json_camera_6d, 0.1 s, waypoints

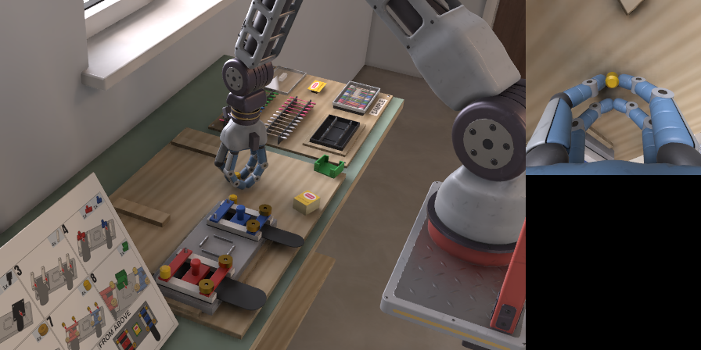R -47 8 1539, -7 82 56, 87 -22 43, 13, tips 19 -16 146, 18 13 146, -18 6 143, -18 -7 143. Camera 899, 6 -83 -56
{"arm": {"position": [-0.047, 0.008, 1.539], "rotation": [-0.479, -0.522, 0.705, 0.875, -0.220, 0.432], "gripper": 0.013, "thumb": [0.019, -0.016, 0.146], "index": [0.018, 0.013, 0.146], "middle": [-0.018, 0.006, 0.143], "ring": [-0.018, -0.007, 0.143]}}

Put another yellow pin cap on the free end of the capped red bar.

{"arm": {"position": [-0.047, -0.004, 1.525], "rotation": [-0.473, -0.524, 0.709, 0.878, -0.216, 0.426], "gripper": 0.001, "thumb": [0.019, -0.006, 0.142], "index": [0.018, -0.001, 0.141], "middle": [-0.018, 0.001, 0.141], "ring": [-0.018, -0.002, 0.141]}}
